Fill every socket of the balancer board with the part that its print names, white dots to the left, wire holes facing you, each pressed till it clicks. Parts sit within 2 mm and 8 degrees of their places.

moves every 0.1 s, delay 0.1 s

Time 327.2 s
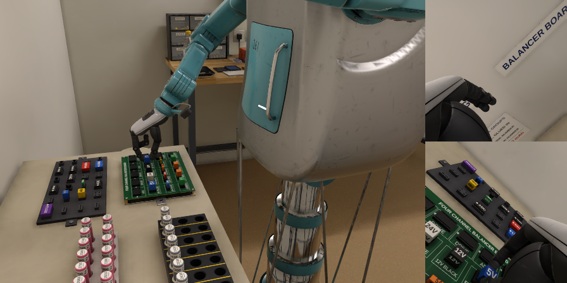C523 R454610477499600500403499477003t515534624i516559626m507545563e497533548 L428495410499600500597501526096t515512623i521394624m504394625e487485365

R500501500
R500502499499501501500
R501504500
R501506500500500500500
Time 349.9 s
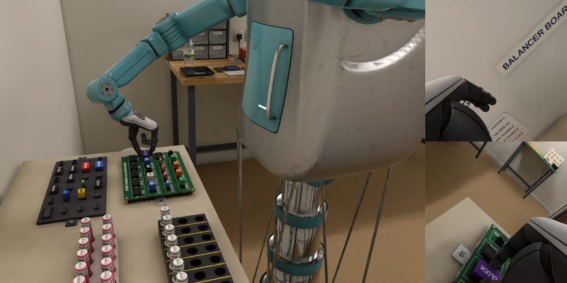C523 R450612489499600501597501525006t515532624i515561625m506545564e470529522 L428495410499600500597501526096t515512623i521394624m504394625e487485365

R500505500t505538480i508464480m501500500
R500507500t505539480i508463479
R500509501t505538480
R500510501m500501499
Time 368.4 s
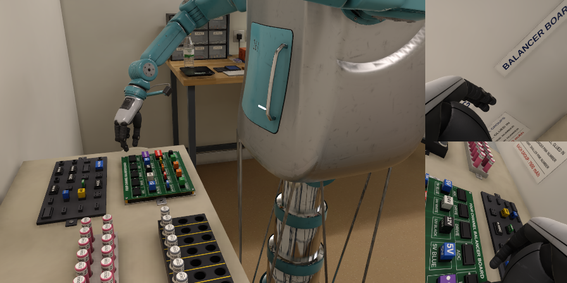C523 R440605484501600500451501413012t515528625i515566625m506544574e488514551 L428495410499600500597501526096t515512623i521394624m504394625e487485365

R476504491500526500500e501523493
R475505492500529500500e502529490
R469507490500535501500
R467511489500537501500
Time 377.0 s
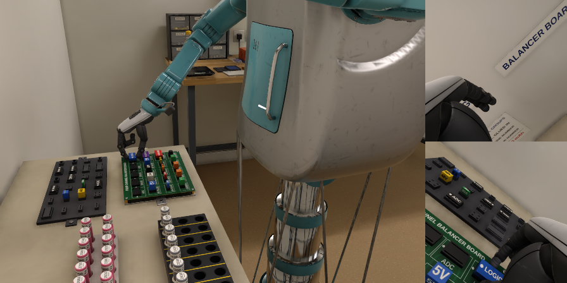C523 R441613487499599489403496476010t515530624i516565625m507545563e498528552 L428495410499600500597501526096t515512623i521394624m504394625e487485365

R500485500m500500501
R500489500t500498501i500501500m500499505
Rm500499506
Rt500498501
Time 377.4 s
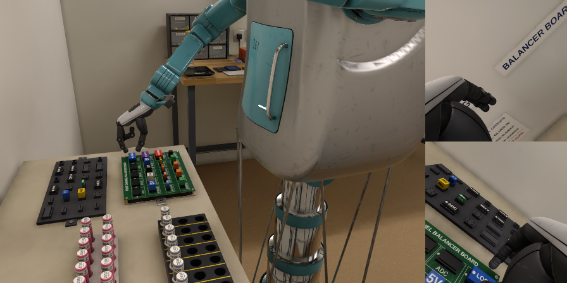C523 R441608487499599489403496476010t515529623i516565625m507544564e499525553 L428495410499600500597501526096t515512623i521394624m504394625e487485365

R500500500m500498504
R500499500t500498500i499502500m500498504
R498495495500494503500t500493500i499507500m500499504
R496490489500486507500
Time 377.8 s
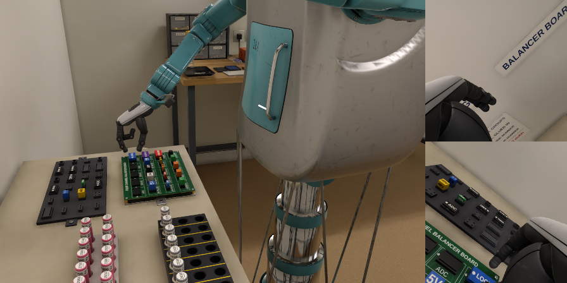C523 R441607487499599489403496476012t515527624i516566625m507542570e499525553 L428495410499600500597501526096t515512623i521394624m504394625e487485365

R494489482501477510500i500505500
R492492477503470513500m500501501
R490496474504468515500m500501501
R490499473505467515500m500501502
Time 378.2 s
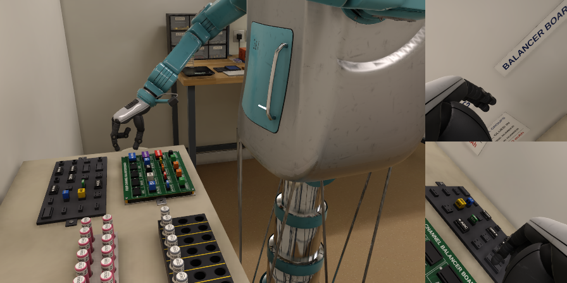C523 R438603480488599489417484447022t515521624i515573625m507542573e497524553 L428495410499600500597501526096t515512623i521394624m504394625e487485365

R490500473506467515500
R490501473507468516500
R491503473509468516500
R491505473511469515500
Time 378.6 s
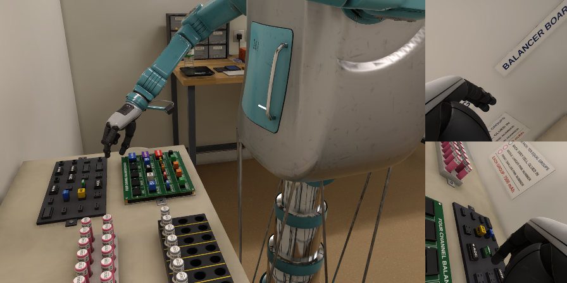C523 R433603466469594488463476410023t515520624i515573625m507543574e485524545 L428495410499600500597501526096t515512623i521394624m504394625e487485365

R490506474512469515500
R490509474513470515500
R492512479513475513500
R494515484511481510500
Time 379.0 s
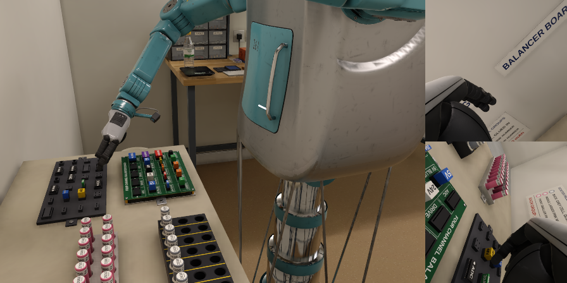C523 R428606456455588486506488401023t515520624i515573625m507543575e473519534 L428495410499600500597501526096t515512623i521394624m504394625e487485365

R497519491506489506500
R499522496502496502500
R501518500
R500510500
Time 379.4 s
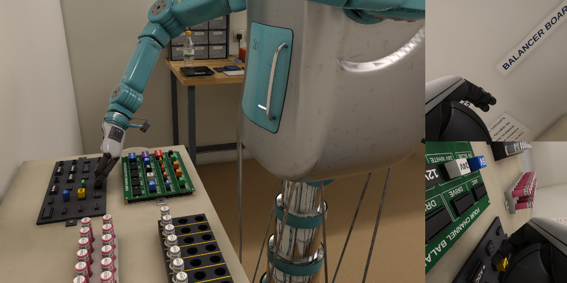C523 R427614452449585486525500403023t515520624i515573625m507543575e467521525 L428495410499600500597501526096t515512623i521394624m504394625e487485365

R500505500
hold
hold
Rt501502500i500499500
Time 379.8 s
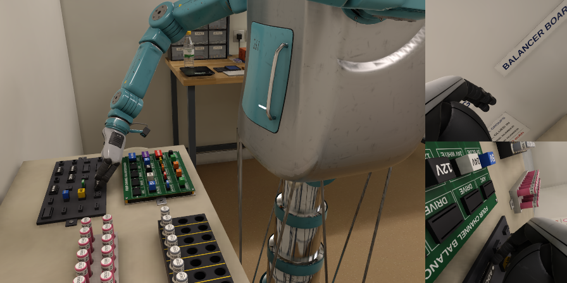C523 R426616452449585486525500403023t514520624i515573625m507543575e468523524 L428495410499600500597501526096t515512623i521394624m504394625e487485365

Rt501505500i500495500
hold
Rt501505500i500495500
Rt501505500i500494500
hold
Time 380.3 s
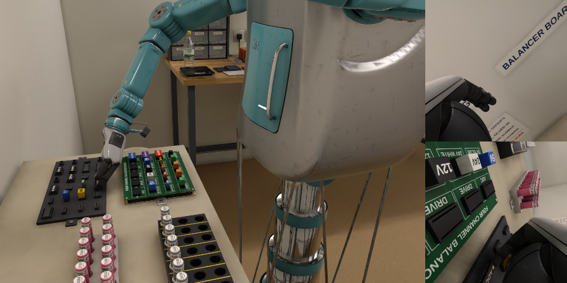C523 R426616452449585486525500403018t514523624i515570626m507543575e468523524 L428495410499600500597501526096t515512623i521394624m504394625e487485365

Rt501500500i500496500
Rt501505499i501494499m500500499
Rt502510497i502490497m500500497
Rt502515497i502486496
R500500501m500500497
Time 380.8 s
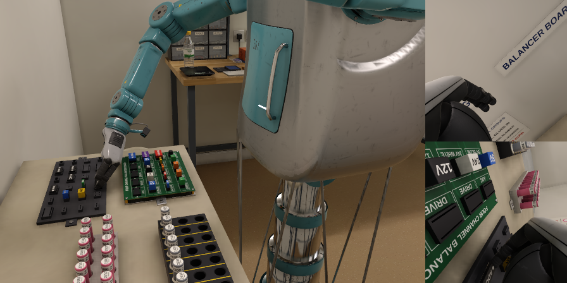C523 R426616451449585486525499403015t514525624i515567625m507543573e468523524 L428495410499600500597501526096t515512623i521394624m504394625e487485365

R500499501t502514497m500500497
R500496501m500500497
R500493501t502509498i502490498m500500497
R501488500t501506499i501494499m500500497
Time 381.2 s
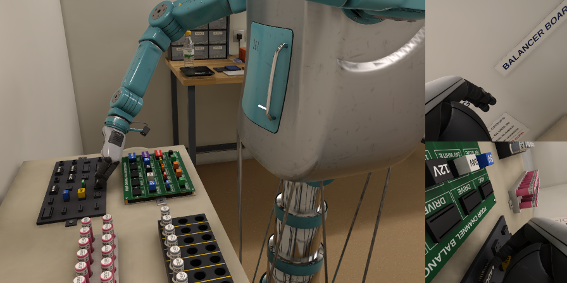C523 R426614452449585486525500403014t515526624i515567625m507543569e468521525 L428495410499600500597501526096t515512623i521394624m504394625e487485365

R501485500m500500497
R504484498m500500497
R508486496t500506499m500501498
R515487493
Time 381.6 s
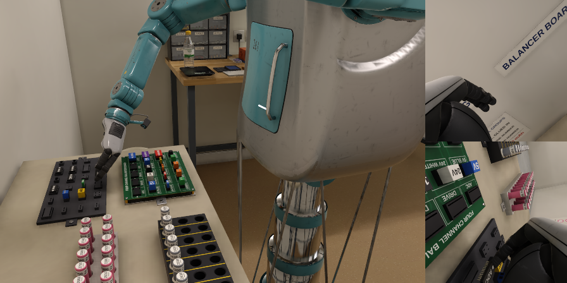C523 R428609451449585486525499403015t515525624i515568626m507543566e467517526 L428495410499600500597501526096t515512623i521394624m504394625e487485365

R521489491
R526492490
R529495488
R530498488e505509504
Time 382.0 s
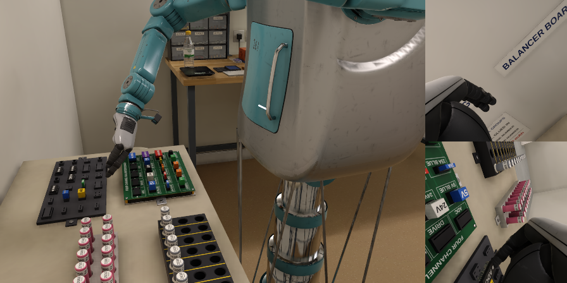C523 R437604447449585487525500403016t515525624i515567626m507544565e468516529 L428495410499600500597501526096t515512623i521394624m504394625e487485365

R530501488499500500500e505511502
R527504488
R524506489
R518510492
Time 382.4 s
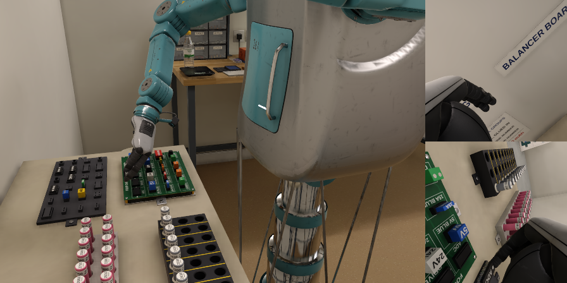C523 R450605442449585486525499403016t515525624i515567626m507544565e471520530 L428495410499600500597501526096t515512623i521394624m504394625e487485365

R511512496
R505513498
R502511499
R500509500
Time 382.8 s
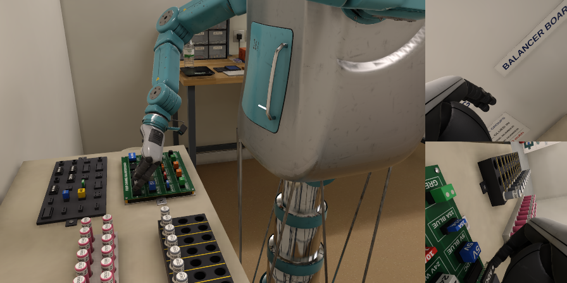C523 R454610440449585486525499403016t515525624i515567626m507544565e473526529 L428495410499600500597501526096t515512623i521394624m504394625e487485365

R500506500
R500503500
hold
hold
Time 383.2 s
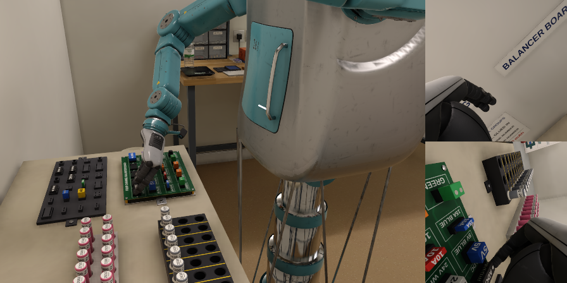C523 R454612440449585486525499403016t515525624i515567626m507544565e473529528 L428495410499600500597501526096t515512623i521394624m504394625e487485365

R500501500500499501500
hold
R500502501500499500500
R500502500
R500503500
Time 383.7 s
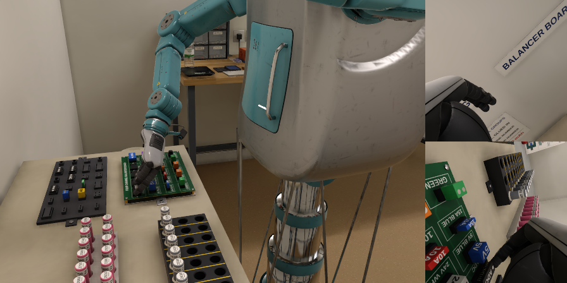C523 R454613440449585485526499403016t515525624i515567626m507544565e473529528 L428495410499600500597501526096t515512623i521394624m504394625e487485365

R500504500
hold
hold
Rt500508498i501492498
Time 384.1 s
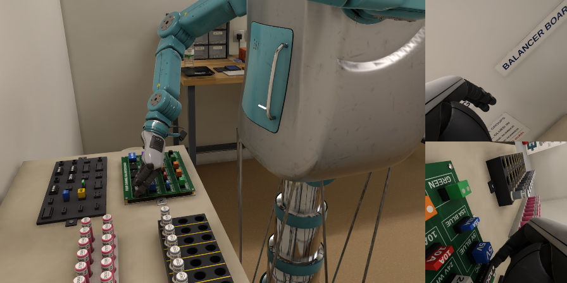C523 R454614440449585485526499404016t514525624i515567626m507544565e474530528 L428495410499600500597501526096t515512623i521394624m504394625e487485365

Rt501509498i502491498m500500499
Rt500507498i501492498
Rt500502500i500498500
Rt500499500i499501500m500500501
R500500500t500499500i500502500m500500501
Rt500498500i500502500
Rt500497500i500503500
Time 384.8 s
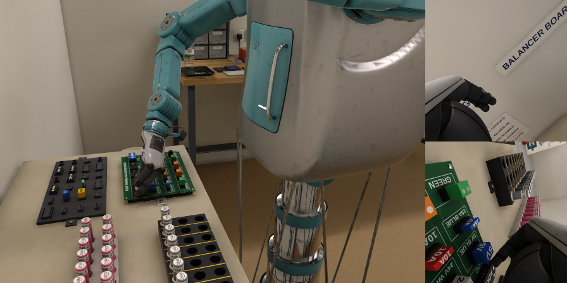C523 R454614440449585485526499404018t513524624i514569626m507544565e474530528 L428495410499600500597501526096t515512623i521394624m504394625e487485365

R500498500t501496500i500503500
R500493500t501495500i500503500
R500488500
R500491500t501500500m500499503
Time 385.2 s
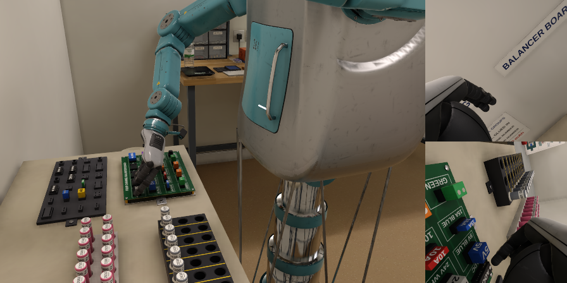C523 R454612440449585485526499404023t514520624i515572626m507544565e473529528 L428495410499600500597501526096t515512623i521394624m504394625e487485365

Rm500499506
Rm499500506
Rt500501500m499500506
R500500500500500499500t500503500i500496500m499500504
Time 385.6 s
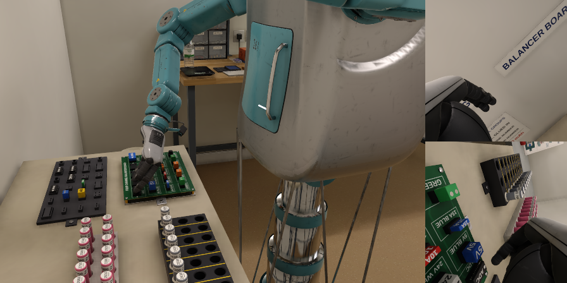C523 R454610440449585485526499404023t515520624i515573626m506543571e473527529 L428495410499600500597501526096t515512623i521394624m504394625e487485365

R499500499501500494500t500505500i500494500m500500503
R498499499503500489500i500494500
R497499499504500486500t500504500i500493500
R497499499504500485500t500504500i500493500
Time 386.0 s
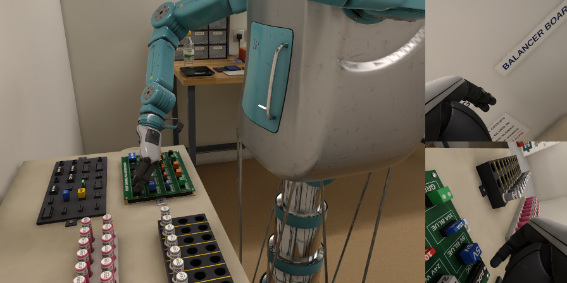C523 R454610440458590487526499403016t515525624i515568626m506543574e469523526 L428495410499600500597501526096t515512623i521394624m504394625e487485365

R497499500505500485500t500504500i501493500
R498500500505500485500t500504500i501493500
R497500499504501486500t500504500i501493500
R496499498504501486500t500504500i501493500e488478466
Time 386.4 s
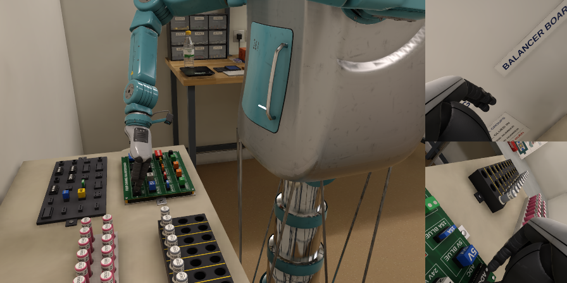C523 R454611440479598493526499403008t515529624i516560626m506543574e460510514 L428495410499600500597501526096t515512623i521394624m504394625e487485365

R496499499504500486500t500504500i501493499e493487475
R498501501504500486500t500505500i501494499e496496481
R499501501503501491500t500505500
R500501500t500505500i500498500e500501498
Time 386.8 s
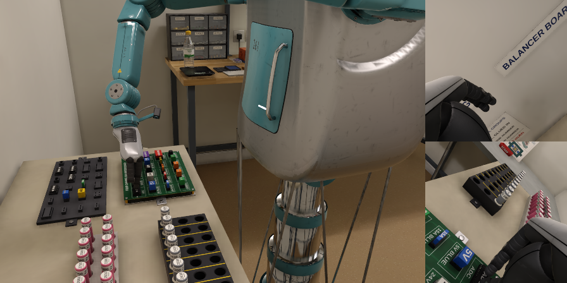C523 R453611440499600499525499403000t515534624i517552625m506543574e456504502 L428495410499600500597501526096t515512623i521394624m504394625e487485365

R501503500501500499500t500505500e501505502
R501506501t500505500e501507502
R501508500t500505500e501507501
R502511500t500502499i500498499e501510499
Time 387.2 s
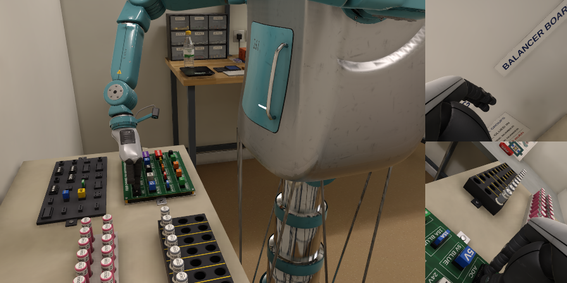C523 R453611440500600500525500403000t515538625i517551626m506543574e457505502 L428495410499600500597501526096t515512623i521394624m504394625e487485365

R503514501t500509497i501492497m500500499e501512499
R503517502t501516494i502487495m500500497e502514501
R503517501t502518494i503485494e502515501
R503517500m500500497e502516501
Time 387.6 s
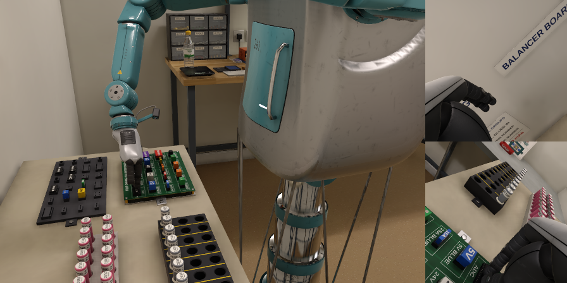C523 R453612441500600501525501403000t515539624i517549625m506544572e456505501 L428494411499600500597501525096t515512623i521394624m504394625e487485365

R502511499m500500497e501510501
R500503499i502487495m500500497e501503503
R500501499t502515495i502489495m500500497e501502503
R500501499498500500500t501510497i500494498m500500497e501503503
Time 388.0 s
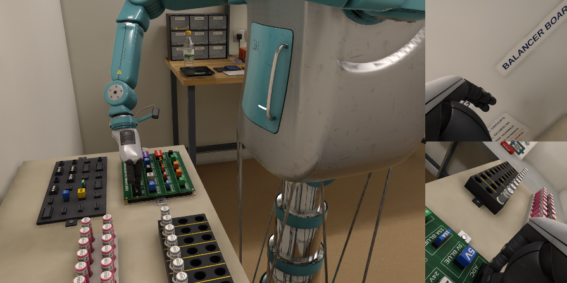C523 R453611440500600501525501403000t515540624i521548625m506544569e456504501 L428495410499600500597500526096t515512623i521394624m504394625e487485365

Rt501509497i497496498
Rt502518494i501485494m500501498
R500500499m500501498
R500495499t502512495i501491496m500500499
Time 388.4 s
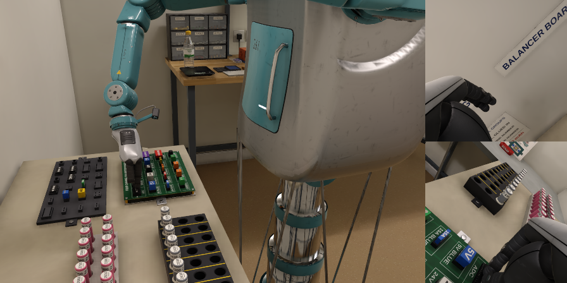C523 R453611440500600500525500403000t515541624i519549625m506544566e456505501 L428495410499600500597501526096t515512623i521394624m504394625e487485365

R500489499t501499498i498502499m500499504
R493485501500506500500t501488500i497514501m500500506
R483485502500514500500t500487500i498516500m500500506
R470488502500526500500t500489501i498513501m500500506
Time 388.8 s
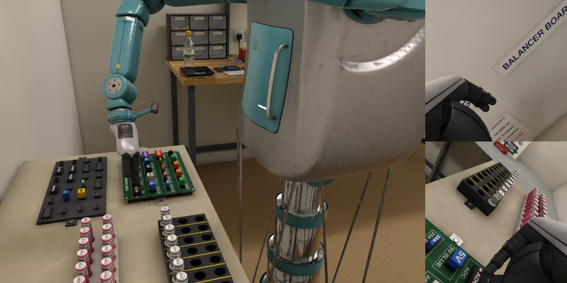C523 R450606441500600500516500401003t515533624i517559626m506544571e456500503 L428495410499600500597501526096t515512623i521394624m504394625e487485365

R457491503500536500500m500500502
R450495504499542501500m500500502
R448498504499544501500i499500500
R448501504500544501500t500501500i499500500
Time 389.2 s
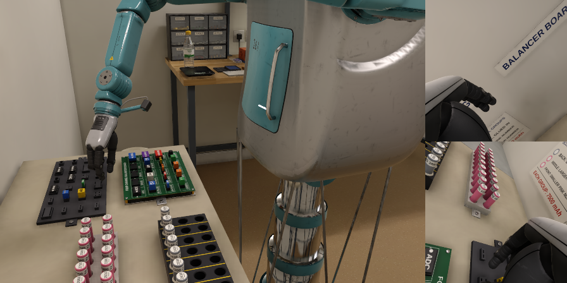C523 R432603442500600499465499406012t515528624i516565626m506544573e457500507 L428495410499600500597501526096t515512623i521394624m504394625e487485365

R448503503500544501500
R448506503499543501500e501523492
R450509504499542501500e503536492
R460513504500534501500e504537488
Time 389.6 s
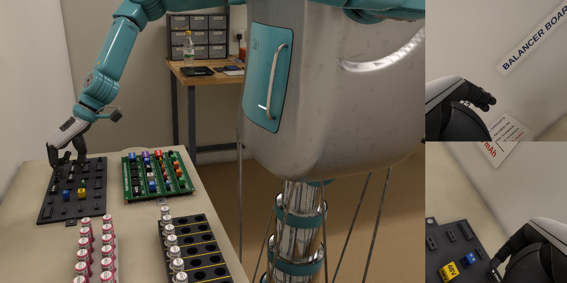C523 R410605443499600499415498447011t515529624i515566626m506544574e457505504 L428495410499600500597501526096t515512623i521394624m504394625e487485365

R472515503500524501500e504530484
R485518501500513501500
R495521500
R500518500
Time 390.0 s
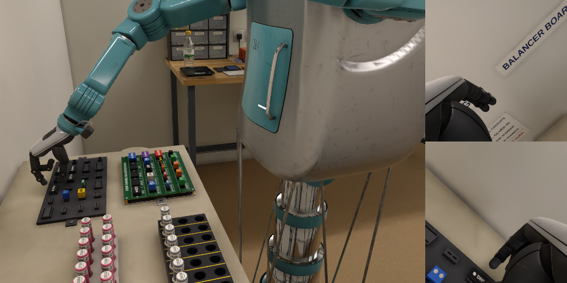C523 R400613444498600499403498475011t515529624i515566626m506544574e459520497 L428495410499600500597501526096t515512623i521394624m504394625e487485365

R500511500
R500505499
hold
Rt501500500
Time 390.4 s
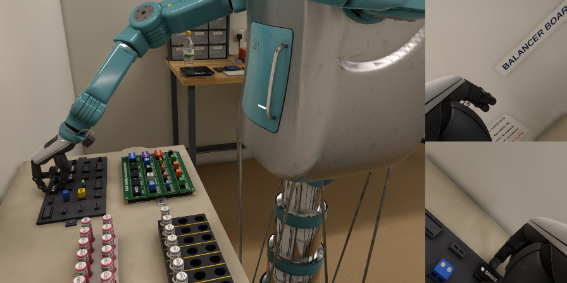C523 R400616444498600499403498475011t514529624i515566626m506544574e460522495 L428495410499600500597501526096t515512623i521394624m504394625e487485365

hold
Rt501501501i500497500
Rt501504501i501494500
Rt501504500
Rt501506500i501494500
Ri500499499
